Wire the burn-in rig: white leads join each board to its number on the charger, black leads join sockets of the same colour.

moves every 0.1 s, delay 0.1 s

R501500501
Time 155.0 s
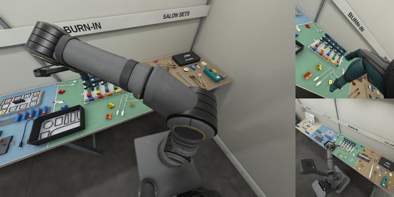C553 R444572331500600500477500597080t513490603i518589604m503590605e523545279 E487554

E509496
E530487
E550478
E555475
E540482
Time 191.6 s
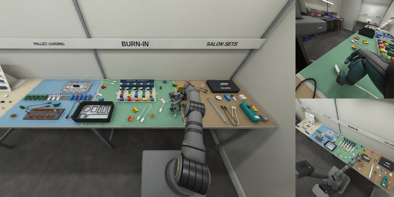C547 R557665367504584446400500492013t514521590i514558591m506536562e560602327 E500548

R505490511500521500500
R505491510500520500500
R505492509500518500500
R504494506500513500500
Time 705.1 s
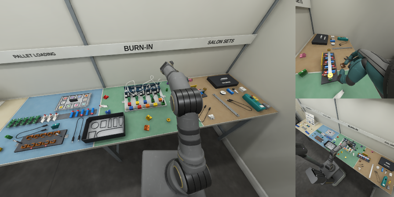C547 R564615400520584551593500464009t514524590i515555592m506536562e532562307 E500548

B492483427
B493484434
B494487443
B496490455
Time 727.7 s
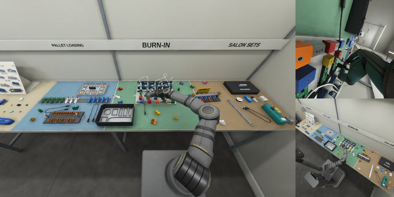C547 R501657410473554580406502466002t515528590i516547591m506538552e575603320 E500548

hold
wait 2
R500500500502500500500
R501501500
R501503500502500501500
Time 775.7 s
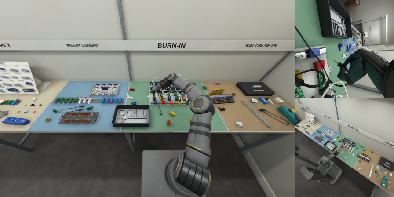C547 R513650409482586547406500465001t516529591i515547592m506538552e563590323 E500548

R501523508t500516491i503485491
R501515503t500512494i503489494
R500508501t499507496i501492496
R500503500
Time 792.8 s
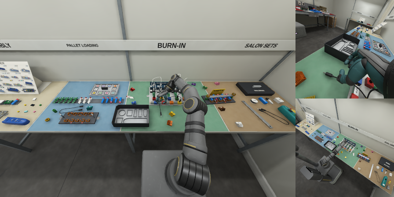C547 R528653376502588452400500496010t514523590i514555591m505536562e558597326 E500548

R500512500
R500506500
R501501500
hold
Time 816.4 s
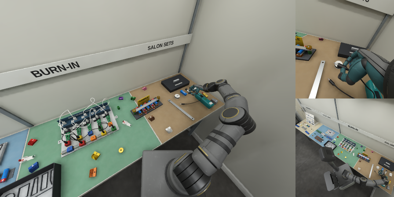C547 R586637394452587490477498597001t514529590i515547592m505538553e587585303 E500548

R495438487505483497500
R491439483504484497500
R489441479504484497500
R486442476504485497500
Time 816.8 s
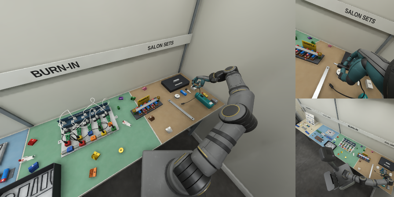C547 R584615389458590486457494590001t514529590i516547592m505538553e583580303 E500548

R485444473504485497500
R483445472504485497500
R482446471503485497500
R479447473503484497500
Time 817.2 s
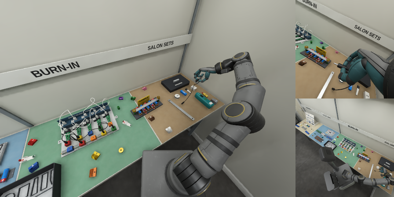C547 R578595379465592484441492580001t514529590i516547592m505538553e580572299 E500548

R474450474504484496500
R466458478504482496500
R460472485505481496500
R454486492505480496500e488491500
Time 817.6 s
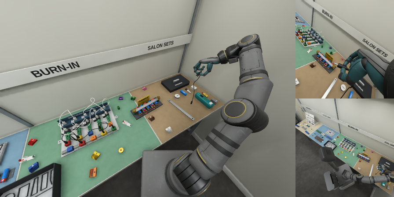C547 R569578370473595482426491566001t514529590i516547592m505538553e575566297 E500548

R451495498505480496500t503514492e488493501
R448499496505480495500t502510496i502491495m500500499
R444499491505480495500t501507497i501493496
R441499483505481496500
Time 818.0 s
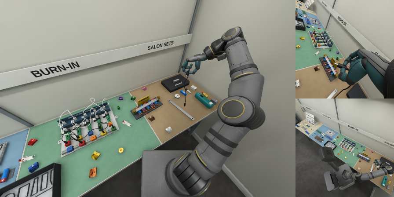C547 R551576368483597483411493545001t514529590i517547592m505538552e570562296 E500548

R440499477505482496500t502508496i501492495
R441500475505483497500t502510495i502491495
R441500474504483496500t502511494i502489493m500500501
R443500475504484497500t502513493i501488492
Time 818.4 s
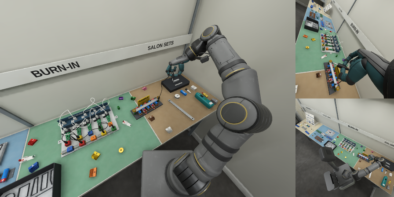C547 R530576361492599486403495524001t514529590i517547592m505538552e563556290 E500548

R447499475504485497500t502512494i501488493
R454499477504486497500t502513494
R463499481503489498500t502509496i501491495m500500499
R474500487502492499500t502507497i501493496
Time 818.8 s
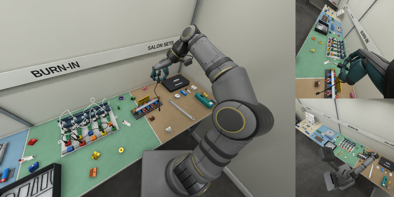C547 R512576352499600490400499505001t514529590i516547592m505538553e556551285 E500548

R487500494
Ri500493496
R500499500
hold
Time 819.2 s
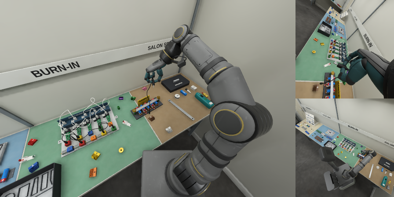C547 R507576350500600491400500500001t515528591i516547592m505538552e553550284 E500548

hold
hold
R501500501
hold
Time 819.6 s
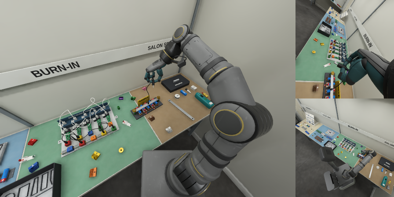C547 R507576349500600491400500500001t515528591i515547592m505538552e553550284 E500548

R502499502
hold
hold
R500500500
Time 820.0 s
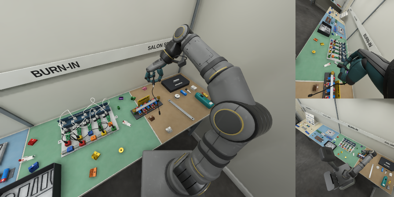C547 R507576350500600491400500500001t515528591i515547592m505538552e553550284 E500548

hold
hold
hold
hold
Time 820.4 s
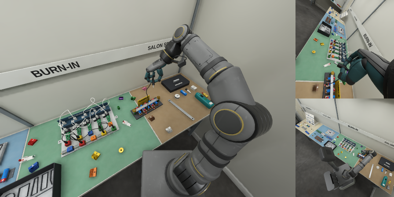C547 R507576350500600491400500500001t515528591i515547592m505538552e553550284 E500548

hold
hold
hold
hold
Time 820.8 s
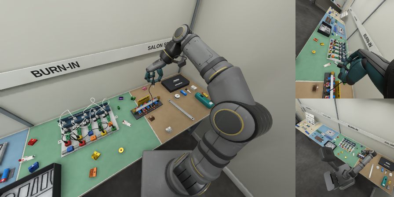C547 R507576350500600491400500500001t515528591i515547592m505538552e553550284 E500548

hold
hold
hold
B499501501
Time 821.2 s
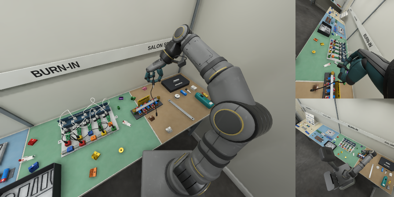C547 R507576350500600491400500500001t515528591i515547592m505538552e553550284 E500548

B497506506
B491514514
B485524525
R498499498500500499500 B478533534
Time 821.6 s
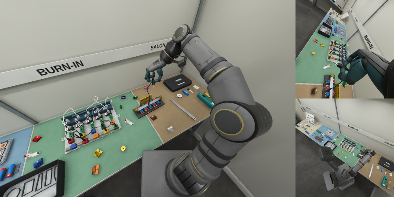C548 R507576350499600491400499500001t515528591i515547592m505538552e554550284 E500548

B473540543
B468546550
B465552556
B463555559
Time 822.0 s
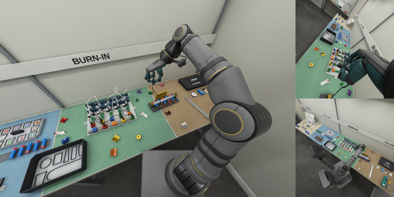C547 R507576350500600491400500500001t515528591i515547592m505538552e556550285 E500548

B461557561
B460557561
B461556560
B464552556
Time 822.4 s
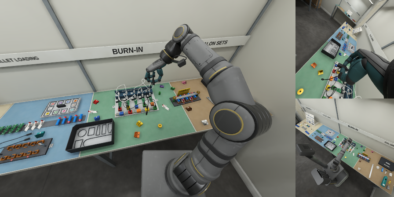C547 R507576350500600491400500500001t515528591i515547592m505538552e557550286 E500548

B468547551
B472541545
B478534537
B483526527
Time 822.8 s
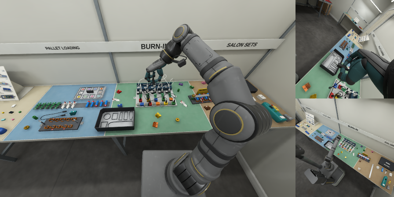C547 R508576350500600491400500500001t515528591i515547592m505538552e556550285 E500548

B490517517
B495507508
hold
hold
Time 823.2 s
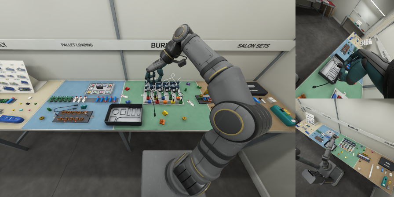C547 R508576350500600491400500500001t515528591i515547592m505538552e554550284 E500548

hold
hold
hold
Rt500508496m500500501
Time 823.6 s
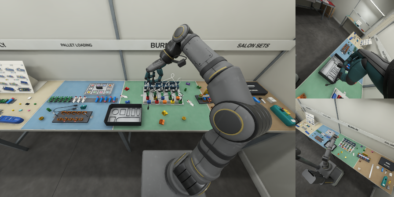C547 R507576350500600491400500500001t515528591i515547592m505538552e553550284 E500548

hold
hold
hold
hold
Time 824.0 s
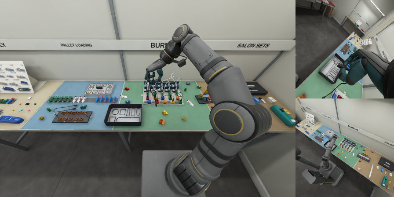C547 R507576350500600491400500500001t514529590i515547592m505538553e553550284 E500548

hold
hold
hold
R501510501
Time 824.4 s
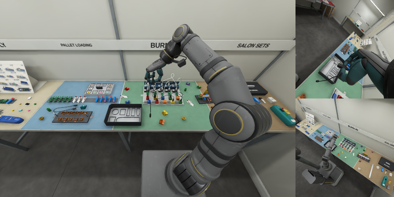C547 R507576350500600491400500500001t514529590i515547592m505538553e553550284 E500548

R502522502
R504537506
R507546510
R515552516t502509496i502491495
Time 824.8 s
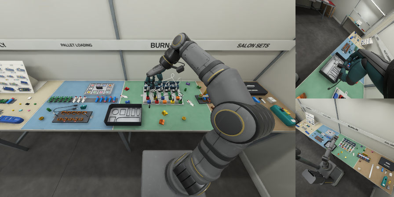C547 R508585351500600491400500500001t514529590i515547592m505538553e553550283 E500548

R522552522t502511495i502490494
R530547530503499500500t502512494i502488493
R535540536506497501500t502513493i502487492
R537534541511494502500t503515492i502486491
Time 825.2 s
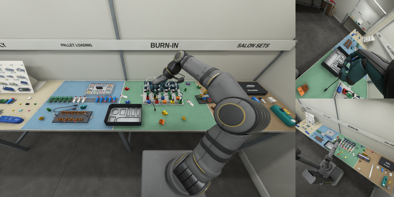C547 R516603359500600492400500499001t514529590i516547592m505538553e559554289 E500548

R535532544515492503500t503516491i503485490
R530533546518491503500
R524536547519490502500
R517539548519490502500
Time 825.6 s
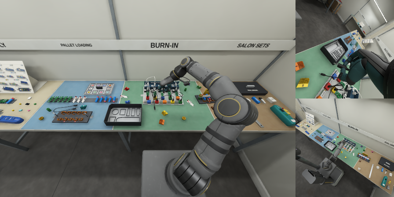C547 R528615375496599510401497489001t514529590i515547592m505538553e568563299 E500548

R510541548519490503500
R505542548519490503500
R502543548519490503500
R501544547519491503500
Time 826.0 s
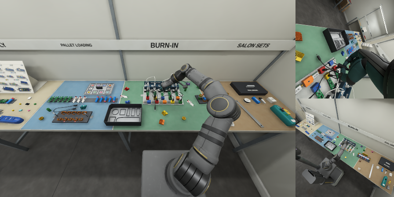C547 R531630393490595531403498476001t514529590i515547592m505538553e572575309 E500548

R502546545517491503500
R504546539512494502500
R506545532
R507539522
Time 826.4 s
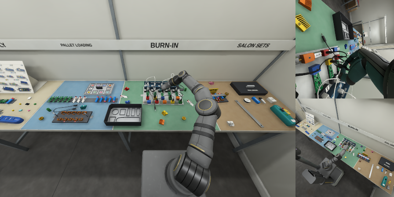C547 R532646409483587546406500466001t514529590i515547592m505538553e569592320 E500548

R506531513
R504521506t503514493i503487492
R502514503t502509495i502491495m500500499
R501508501t502507496i502493496
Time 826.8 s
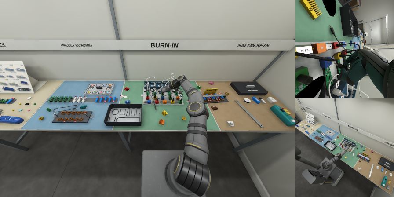C547 R534657413483587547406500466001t514529590i515547592m505538553e564604325 E500548

Ri501493496
hold
hold
hold
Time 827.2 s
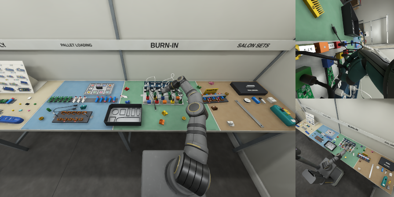C547 R534659413483587547406500466001t515528590i515547592m505538552e564605326 E500548

hold
hold
R499499499
hold
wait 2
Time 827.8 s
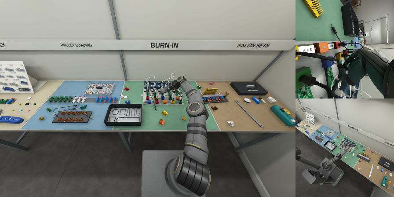C547 R533659413483587547406500466001t515528590i515547592m505538552e564605326 E500548

R501499498506500502500
R502499496511500505500
R503499494515500506500
R502499494516500507500t501509496i502492495m500500501
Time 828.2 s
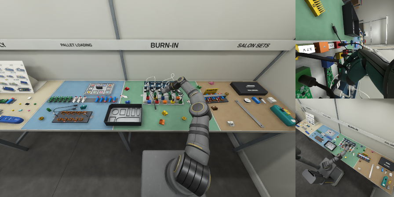C547 R534658413482584552406500466001t515528590i515547592m505538552e569603323 E500548

R502499494517500507500t501508497i502493496
R502500494516500507500i501493496
R502500494516500507500
R502500494516500506500
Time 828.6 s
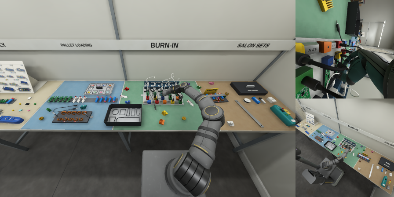C547 R534658411475570567406499466001t514528590i516547592m505538553e580602316 E500548

R502501494516500506500
R502501495515500506500
R501501496511500505500
R501502498
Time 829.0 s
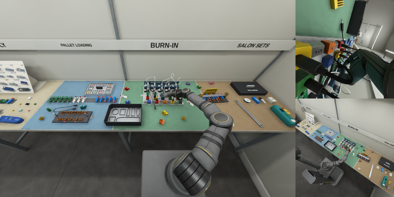C547 R535658410471554579406499466001t514528590i515547592m505538553e588607310 E500548

hold
hold
hold
R500500501497500498500
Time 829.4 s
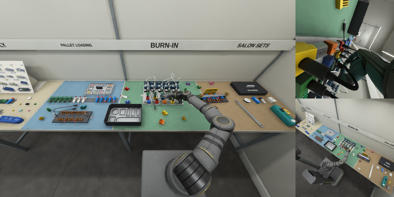C547 R535658409469549582406498466001t514528590i515547592m505538553e589610308 E500548

R500501501495500497500
R500501501496500497500
R500502501
R500503500
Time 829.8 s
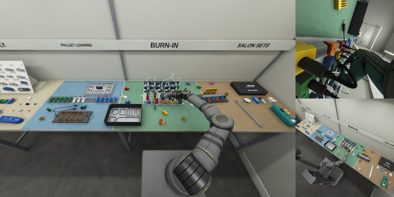C547 R535659410471553580406499466001t514528590i515547592m505538553e588608310 E500548

R500504500
R500504500
R501504500
R501504500
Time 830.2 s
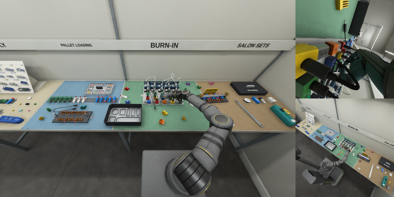C547 R535660410471553580406499466001t514528590i515547592m505538553e588609310 E500548

R501505500
R500506500t502509496i502491495
R500507500t502511495i502489494
R500507500t502512494i502488493
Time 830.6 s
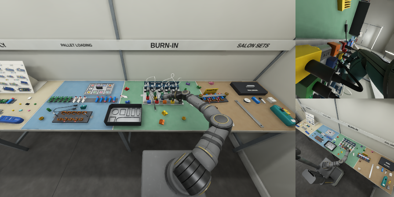C547 R535661410471553580406499466001t514528590i515547592m505538553e588609310 E500548

R501506501t503514493i502487491
R501505501t503515492i501485490
hold
Ri503485490
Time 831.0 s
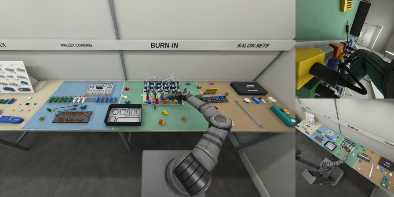C547 R535662410471553580406499466001t512529590i515547592m505538553e588610311 E500548

hold
hold
R500502501t504514493i503486491
R500501500t503507497i501494496m500499504
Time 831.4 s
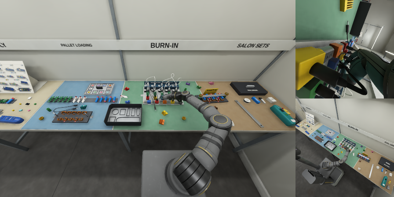C547 R535662410471553580406499466001t512529590i516547592m505538553e588610311 E500548

R500500500t503498500i500504499m500498507
R500499500t502495501i499507500m500500505
R499497501t502495501i499507500m500500503
R499493501t501495501m500500504
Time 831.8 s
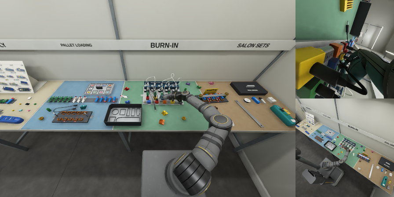C547 R535662410471553580406500466004t514527590i515551591m505536558e588610310 E500548

R499491501t501498500
R499489501t500500499i500500499
R499490501t500501500i500499500
R499492501
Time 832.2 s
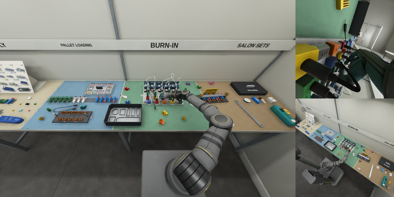C547 R534660410471553580406499466010t515523590i514555591m505536562e588608310 E500548

hold
hold
hold
R500498500t500502500i501497500
R500496500t500504500i501495500
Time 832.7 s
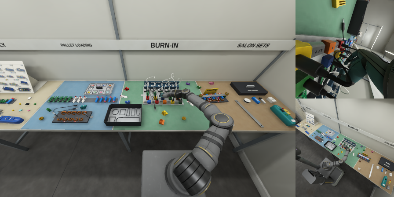C547 R534658410471553580406499466008t515524591i515555592m505536562e588607310 E500548

Ri501495500
Rt500503500i500495500
Rt500502500i500495500
Rt500502500i501495500
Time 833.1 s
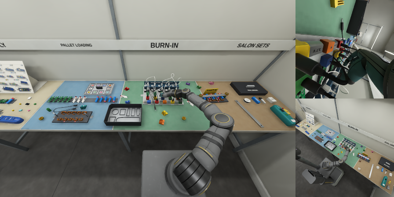C547 R534657410471553580406499466002t515528591i516549592m505536562e588607310 E500548

Rt500503500i501495500
Rt500504500i501495499
R500500500t500504499i500497499
Rt500502498i500497498
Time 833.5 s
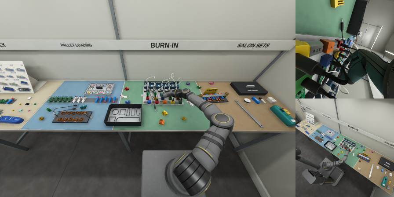C547 R534657410471553580406499466000t515530591i516544592m505536562e588607310 E500548

Rt500503498m500500498
Rm500500497
hold
Rm500500497
R500502500
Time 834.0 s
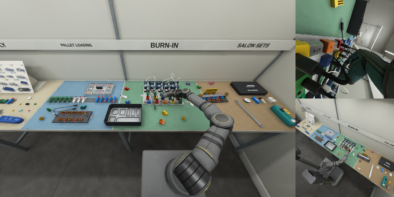C547 R534657410471553580406499466000t515530591i516544592m505536560e588607310 E500548

R501503500i501497498
R501504500m500500499
R501505500i501496498m500501498
R501505500t501504499
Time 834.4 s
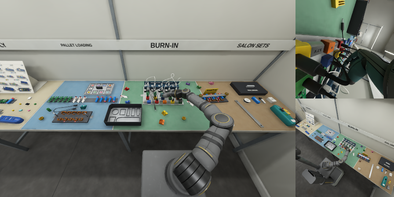C547 R534657410471553580406499466000t514531590i516544592m506536557e588607310 E500548

R501506500i500495498m500500498
R501507500t502504499m500500498
R501507500
R501507501
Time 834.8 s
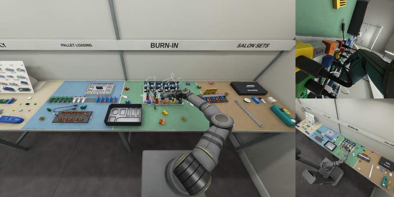C547 R534658410471553580406499466000t513531590i516544592m506537555e588608310 E500548

R501508501
R501509501
R501510500
hold
